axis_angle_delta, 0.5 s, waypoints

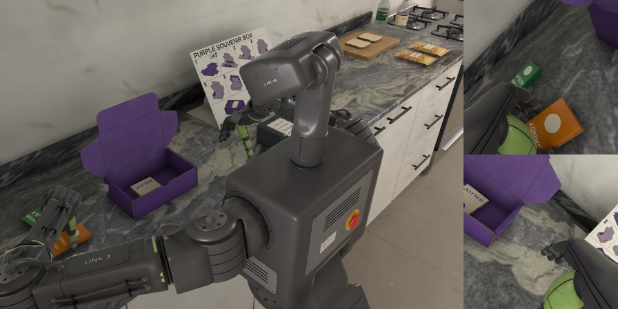R 410 -217 1045, 0 0 -100, 100 -3 0, 96, tips 15 -12 123, 21 106 124, 4 106 125, -12 107 122, -28 104 102. L 545 287 934, 1 1 -100, -100 7 -1, 50, tips 15 -11 125, 21 -76 126, 4 -76 125, -13 -76 122, -28 -72 109. Base. Camera -331 567 1759, 57 -59 -57, -72 -70 0

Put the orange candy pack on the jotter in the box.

right position: -0.1 -0.1 0.0; thumb: 0.0 0.0 0.0; index: 0.0 0.0 0.0; middle: 0.0 0.0 0.0; ring: 0.0 0.0 0.0; little: 0.0 0.0 0.0
left position: 0.0 -1.4 5.2; rotation: -0.10 -0.98 -0.19 0.2; gripper: 3.5; thumb: 0.0 -1.9 -0.3; index: 0.0 1.0 -0.1; middle: 0.0 0.6 -0.1; ring: 0.0 0.2 0.0; little: 0.0 0.0 0.0
base: 0.0 0.0 0.0
